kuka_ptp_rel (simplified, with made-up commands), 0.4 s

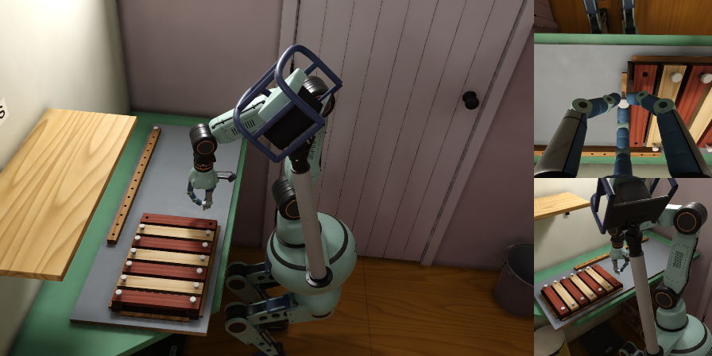R joints -13 -25 126 -4 65 -40, 270 49 110, 0 -1 -100, 58 81 0, 11, tips 0 -12 146, 12 7 146, -12 7 146. Torso joints 56. Base. Camera 182 1256 1262, -7 -76 -65, -100 3 6

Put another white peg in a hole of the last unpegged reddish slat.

PTP_REL {A1 -10.21, A2 -0.69, A3 1.86, A4 -2.53, A5 -0.37, A6 11.07}
GRIP(0.0)
